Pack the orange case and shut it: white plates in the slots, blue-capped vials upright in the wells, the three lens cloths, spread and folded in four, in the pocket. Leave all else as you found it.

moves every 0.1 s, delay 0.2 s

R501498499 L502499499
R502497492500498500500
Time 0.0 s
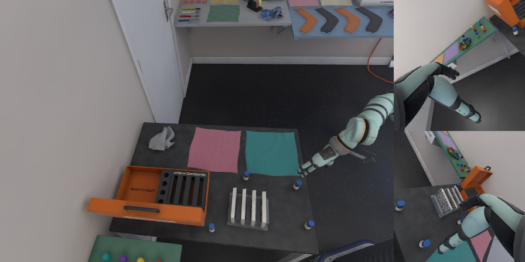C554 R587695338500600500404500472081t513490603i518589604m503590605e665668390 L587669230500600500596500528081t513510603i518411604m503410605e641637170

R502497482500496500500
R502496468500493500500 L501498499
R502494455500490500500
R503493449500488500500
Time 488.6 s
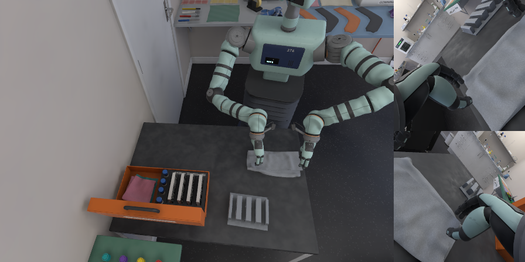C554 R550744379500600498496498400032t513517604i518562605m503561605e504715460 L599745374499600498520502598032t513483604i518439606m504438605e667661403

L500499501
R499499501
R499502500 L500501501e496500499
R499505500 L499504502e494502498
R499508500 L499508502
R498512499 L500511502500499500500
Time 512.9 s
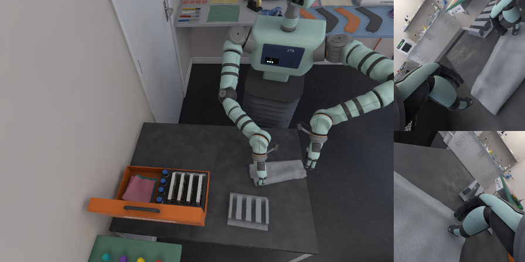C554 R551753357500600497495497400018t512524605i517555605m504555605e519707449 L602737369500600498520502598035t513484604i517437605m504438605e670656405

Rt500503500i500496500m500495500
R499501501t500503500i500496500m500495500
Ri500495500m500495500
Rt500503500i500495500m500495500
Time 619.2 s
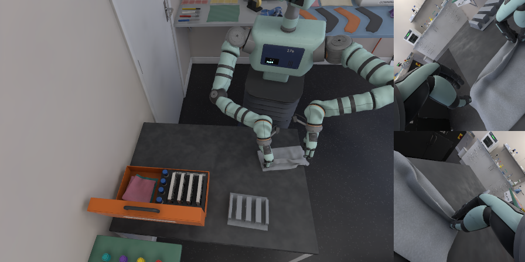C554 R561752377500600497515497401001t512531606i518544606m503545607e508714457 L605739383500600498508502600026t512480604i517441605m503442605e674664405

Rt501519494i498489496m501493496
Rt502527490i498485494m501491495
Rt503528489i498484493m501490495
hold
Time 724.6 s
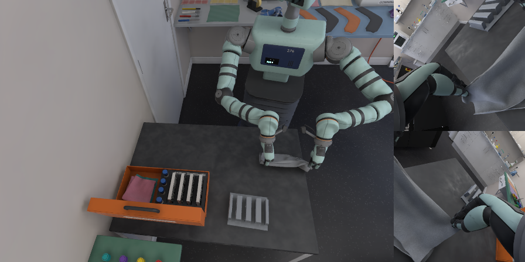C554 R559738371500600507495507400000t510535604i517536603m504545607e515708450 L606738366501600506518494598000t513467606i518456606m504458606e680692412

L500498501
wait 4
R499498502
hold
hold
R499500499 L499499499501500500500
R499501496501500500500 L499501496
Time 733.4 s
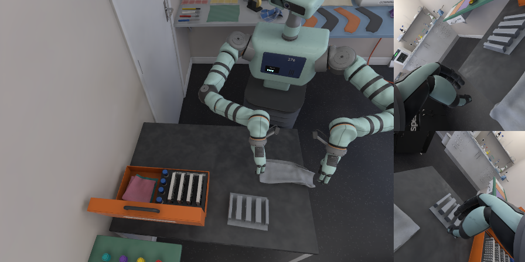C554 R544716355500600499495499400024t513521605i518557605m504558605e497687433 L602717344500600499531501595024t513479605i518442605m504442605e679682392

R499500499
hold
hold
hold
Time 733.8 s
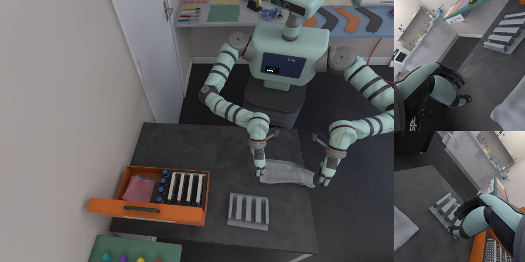C554 R543718352501600500495500400024t513521605i518557605m504558605e497687433 L601719341500600500531500595024t513479605i518442605m504442605e678682392

R498498504 L501501502499503501500t500503500i500497500m500497500
R495497507500499500500 L503505503498507502500t500509500i500491500m500491500
R493496512 L506507506496511504500t500514500i500486500m500486500
R492494516500499500500 L508508508495514505500t500517500i500483500m500484500
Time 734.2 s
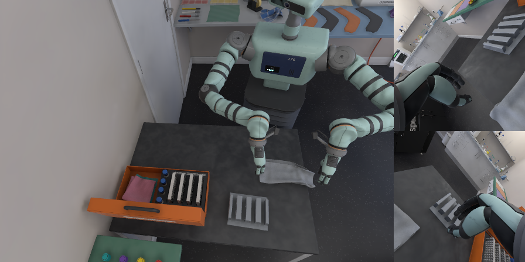C554 R543717354501600500495500400024t513521605i518557605m504558605e495687434 L602719343499600498534502594027t513480605i518441605m504441605e681683393

R492493517500499500500 L509509509495515505500t500518500i500483500m500483500
R492494517500498500500 L509509509495515505500
R491495516 L508510508495515506500t500507499
R491495516501499500500 L508510508495515506500
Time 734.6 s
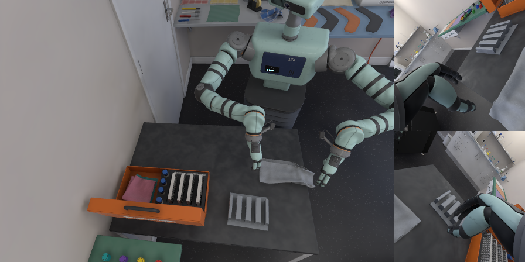C554 R540715360500600499497499400024t513521605i518557605m504558605e489687438 L605723345491599493553511584066t513500605i518421606m504422606e690685400

R491494516501499500500 L508510508495515505500
R491494516500498500500 L508510508495515505500
R491494516 L509510509495515506500
R491494516501499500500 L509510509495515506500
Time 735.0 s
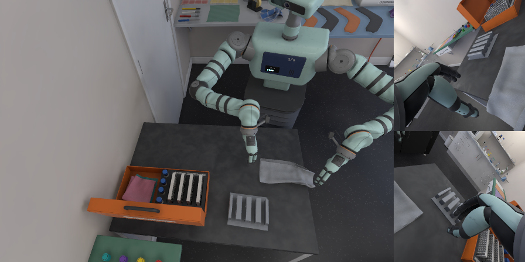C554 R537714366500600500499500400024t513521605i518557605m504558605e485686441 L608728348482598488567521571074t513504604i518418606m504418606e696686406

R492494516501498500500 L509510508495515505500
R492494516 L508510507495515505500
R491494517500499500500 L507509505495515505500
R491494517500499500500 L506508505495515505500
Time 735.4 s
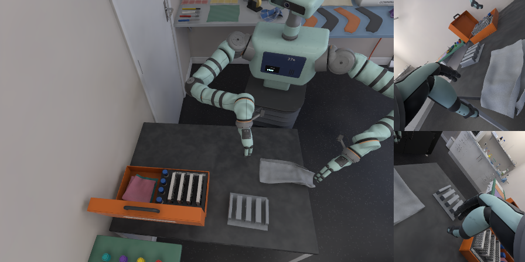C554 R533712373500600500502500400024t513521605i518557605m504558605e479686446 L612733351471595487579532552074t513504604i518418606m504418606e701684411

R491494517501498500500 L505508506495515505500
R490494519501498500500 L506509506495514507500
R487492524500498500500 L507513506496512510500
R484491528500498500500 L507517506497511512500
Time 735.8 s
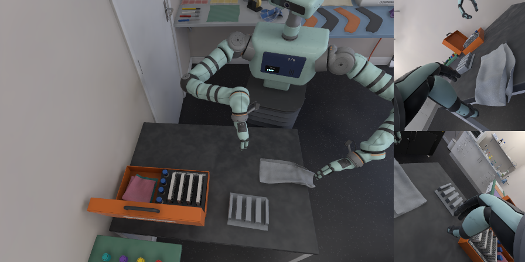C554 R529710381500600500504500400024t513521605i518557605m504558605e472684453 L615738353459590488586543528074t513504604i518418606m504418606e701698417

R484490530501497500500 L506518505498510513500
R484490531501497500500 L505518504498509514500
R483490530501497500500 L505518503499509514500e474533503
R484490530501497500500 L504517502499509513500e470529499
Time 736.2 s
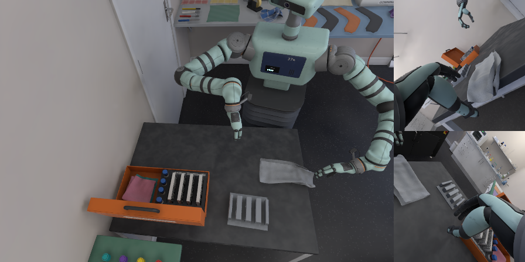C554 R522706393500600499508500400024t513521605i518557605m504558605e464680465 L618745355441580493579560512074t513504604i518418606m504418606e695714422

R486491527500498500500 L503515503498508511500e472523496
R487492524500498500500 L502512503498507510500e474516494
R490494518501498500500 L501509502499506507500e479510492
R493495512 L501506501500504504500e485505492
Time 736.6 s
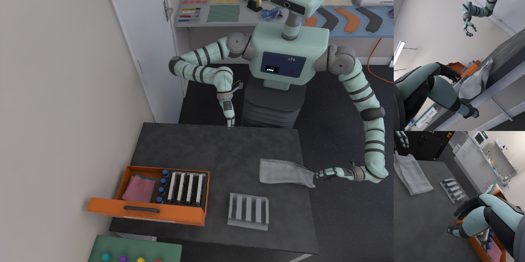C554 R516703405500600499512499401024t513521605i518557605m504558605e459675479 L619752356425566499566575501074t513504604i518418606m504418606e683725422

R497497507 L501502501500502502500
L500499501
hold
hold
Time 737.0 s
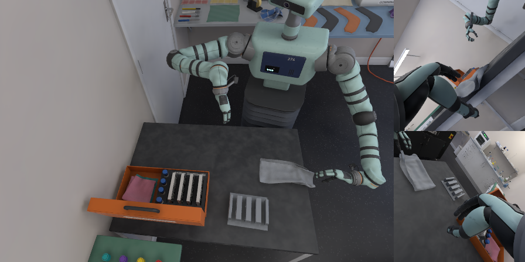C554 R514701410500600500513500401024t513521605i518557605m504558605e458674483 L620755357421561503561579497074t513504604i518418606m504418606e679727420

hold
hold
hold
R500499500
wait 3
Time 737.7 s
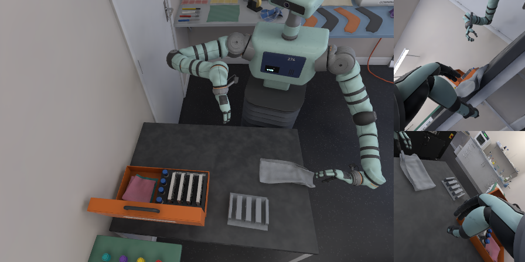C554 R514701409500600500513500401024t513521605i518557605m504558605e458674483 L620755357421562503562579497074t513504604i518418606m504418606e679727420

L498499501
L495499502e493504500
L492499503e491506501
L490499503e491507501
L489499503e491507501
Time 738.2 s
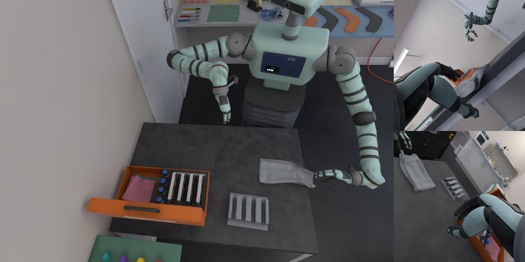C554 R514701409500600500513500401024t513521605i518557605m504558605e458674483 L618755357421562503562579497074t513504604i518418606m504418606e677728421

L488499503e491506501
L488499503e491506501
L489499503e491506501
L489499503
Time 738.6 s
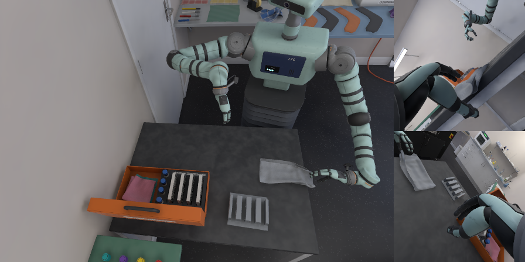C554 R514701409500600500513500401024t513521605i518557605m504558605e458674483 L613755358421562503562579497074t513504604i518418606m504418606e674731422

L489499503
L489499502
L489499502
L489498503
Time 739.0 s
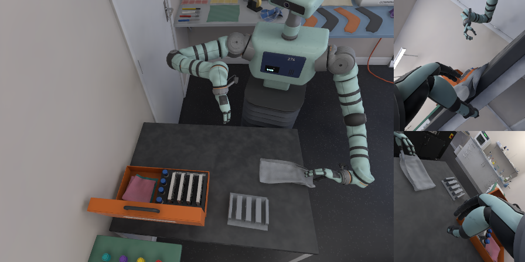C554 R514701409500600500513500401024t513521605i518557605m504558605e458674483 L608755359421562503562579497074t513504604i518418606m504418606e671732423

L489498502
L489498502
L490497502
L494493502
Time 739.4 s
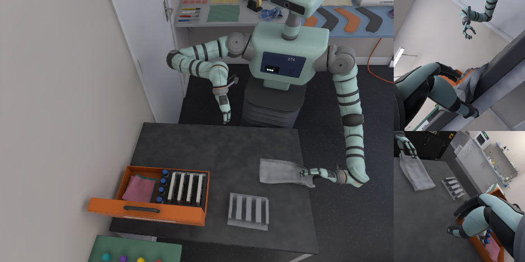C554 R514701409500600500513500401024t513521605i518557605m504558605e458674483 L603756359421562503562579497074t513504604i518418606m504418606e669734423

L498490501
L501488501
L502487501
L502488501
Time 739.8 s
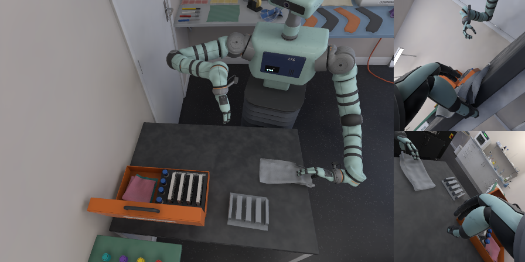C554 R513701409500600500513500401024t513521605i518557605m504558605e458674483 L601753359422562503562579497074t513504604i518418606m504418606e669734423

L501490501
L500492501
L500494501
hold
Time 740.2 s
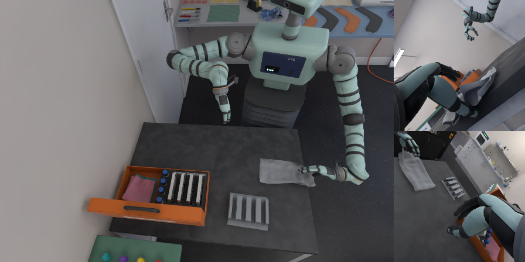C554 R514701409500600500513500401024t513521605i518557605m504558605e458674483 L601748360422562503562579497074t513504604i518418606m504418606e671733423

hold
hold
Lt500494500i500504500m500504500
L501499500
L502500500i500504500m500504500
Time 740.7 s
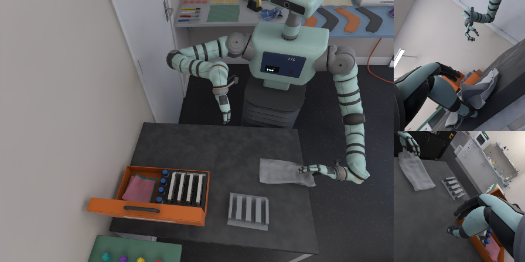C554 R514701409500600500513500401024t513521605i518557605m504558605e458674483 L601748360421562503562579497072t513503604i518419606m504418606e671733423

L502501501t500495500i500504500m500504500
L503501501t500495500i500504500m500505500
L503500501t500495500i500504500
L502500501t500495500i500504500m500505500
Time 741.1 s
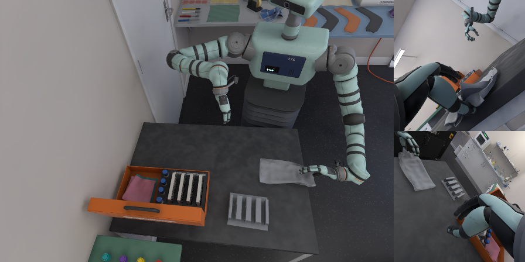C554 R514701409500600500513500401024t513521605i518557605m504558605e458674483 L602749359421562503562579497060t513496604i518424606m504424606e671733423

L502500501t500495500i500504500m500505500
L503500501t500495500i500504500m500505500
L503501501t500496500i500504500m500505500
L502501501t500496500i500504500m500505500
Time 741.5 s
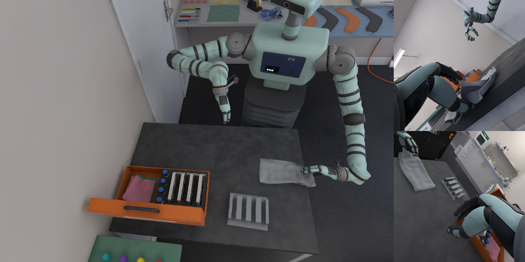C554 R514701409500600500513500401024t513521605i518557605m504558605e458674483 L603749359421562503562579497049t513490604i518429606m504430606e671733423

L502500501t500496500i500504500m500505500
L502500501t500496500i500505500m500506500
L503501500t500496500i500505500m500506500
Lt500496500i500505500m500506500
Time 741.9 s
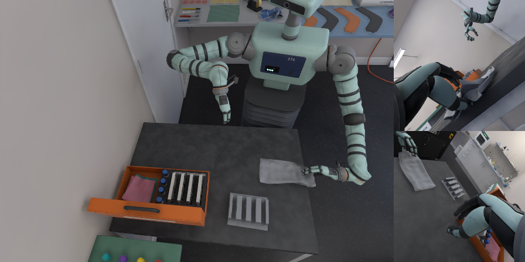C554 R514701409500600500513500401024t513521605i518557605m504558605e458674483 L604750359421562503562579497039t513486604i518434606m504436606e671733424

L502500501t500496500i500506500m500506500
L502500501t500496500i500506500m500506500
L503500501t500496500i500506500m500506500
L503500501t500496500i500506500m500506500
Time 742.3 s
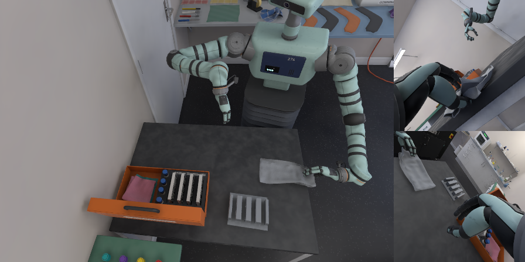C554 R514701409500600500513500401024t513521605i518557605m504558605e458674483 L605751359421562503562579497027t513482604i518441606m504443606e672733423

L502501501t500496500i500506500m500506500
L502501501t500496500i500506500m500506500
L502500501t500495500i500506500m500506500
L503500501t500495500i500507500m500506500
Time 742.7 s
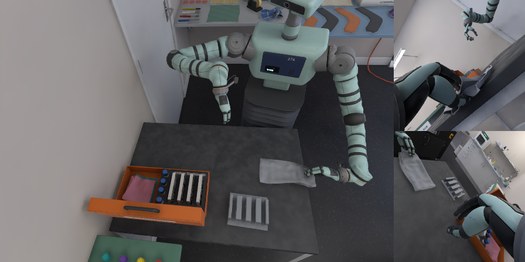C554 R514701409500600500513500401024t513521605i518557605m504558605e458674483 L606752359421562503562579497016t513477605i518448606m504450606e672733424

L503500501t500495500i500507499m500506499
L502500501t500495500i500507499m500506499
L502500501t500495500i500506499m500506499
L501500501t500495500m500505500
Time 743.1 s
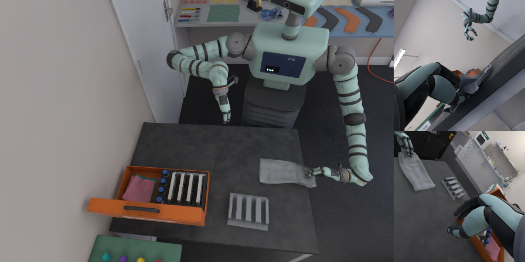C554 R514701409500600500513500401024t513521605i518557605m504558605e458674483 L607753359421562503562579497003t513472605i518456605m504457605e672733424

Lt500494500i500505499
Lt500492499
Lt500493498i499503499m500503498
L501499500t501484494i499509496m500507496
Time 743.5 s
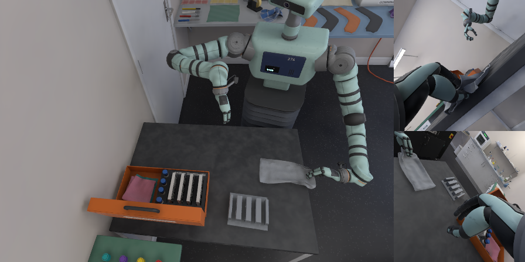C554 R514701409500600500513500401024t513521605i518557605m504558605e458674483 L607753359421562503562579497000t513471606i518458606m504459607e672733424

Lt502477491i498514494m501509495
Lt503475490i498515493m501510495
L500498501
hold
hold
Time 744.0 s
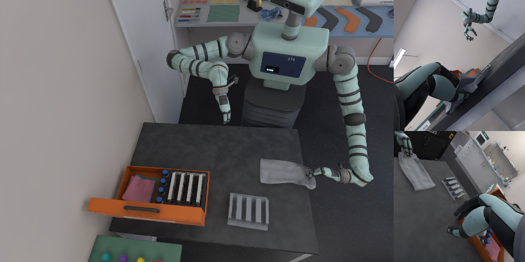C554 R514701409500600500513500401024t513521605i518557605m504558605e458674483 L607753359421562503562579497000t513470605i518458605m505460606e672732423

L497495502500500499500
L493490502500499497500
L490485502500499495500
L488481503500499493500
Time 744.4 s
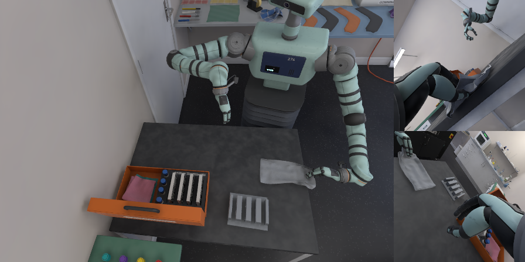C554 R514701409500600500513500401024t513521605i518557605m504558605e458674483 L606751359423563503563577498000t513470605i518458605m505460606e673732424

L487480502500498491500
L487479502500497489500
L487478503500497490500
L487479503500497491500
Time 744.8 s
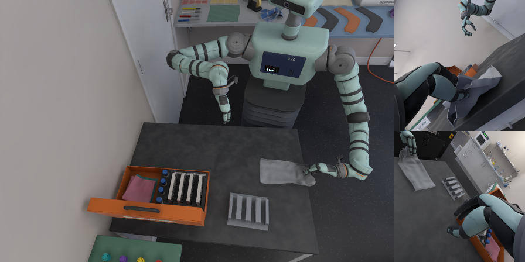C554 R514701409500600500513500401024t513521605i518557605m504558605e458674483 L600744360433574501574567500000t513470605i518458605m505460607e676730423

L487479503500497491500
L487479503500497491500
L488478502500497490500
L488478502501496490500
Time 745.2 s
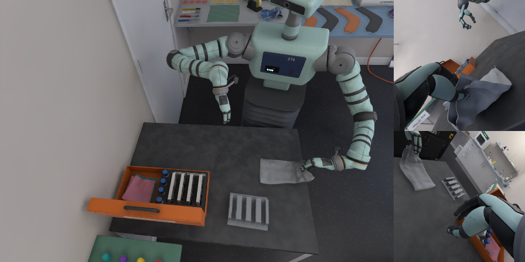C554 R514701409500600500513500401024t513521605i518557605m504558605e458674483 L595735361444583498583556503000t513470606i518459605m505460607e680724418

L488479502501496491500
L488479502501497491500
L487478503501497491500
L488478503501496491500
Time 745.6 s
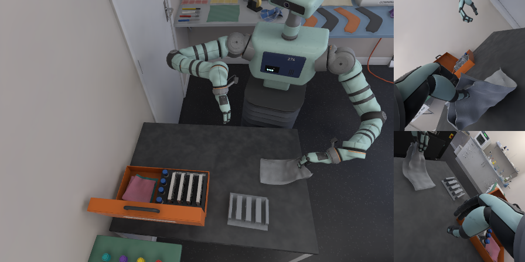C554 R514701409500600500513500401024t513521605i518557605m504558605e458674483 L590728361456590496589544508000t513470606i518459605m505460606e681718412

L489478502501496491500
L489478502501495492500
L488478502501494493500
L489478502502494493500
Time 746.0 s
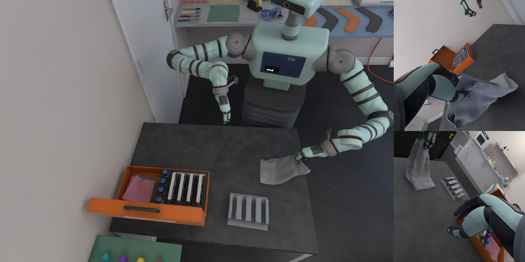C554 R514701409500600500513500401024t513521605i518557605m504558605e458674483 L585718362470595495594530516000t513470606i518459605m505460606e679706401

L489478502502494493500
L490478502502493493500
L491478502502492493500
L491478502502491493500
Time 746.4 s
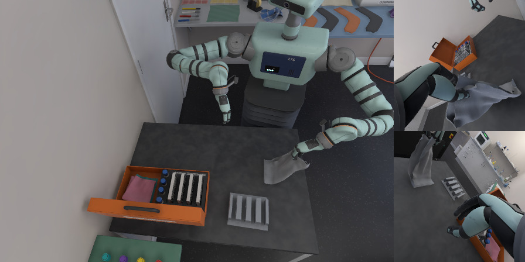C554 R513701409500600500513500401024t513521605i518557605m504558605e458674483 L580709362482598495595519526000t513470606i518459605m505460606e674696393

L493478501502490494500
L495479501502489495500
L496480501503488495500
L496481501503487495500
